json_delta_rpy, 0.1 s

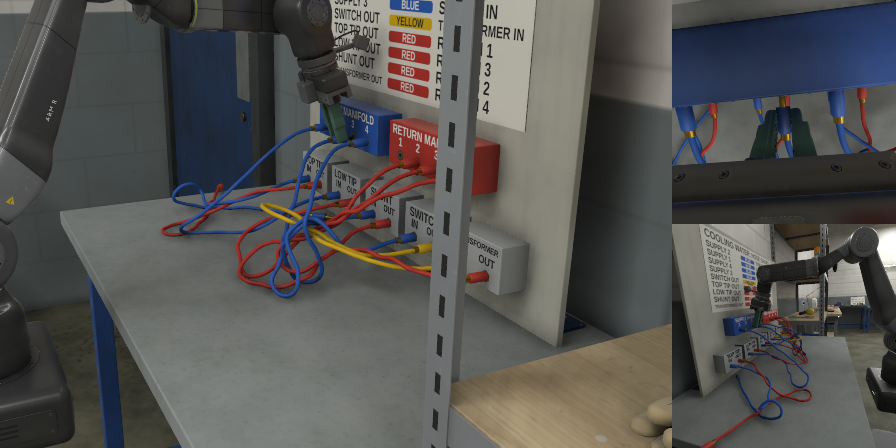R 698 98 211, 30 -1 -95, -3 -100 0, 13. Base. Camera 60 -1128 498, 44 84 -31, 89 -46 1

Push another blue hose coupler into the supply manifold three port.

{"arm": {"position": {"x": -0.2, "y": -1.5, "z": 0.3}, "grip": 0.00}}
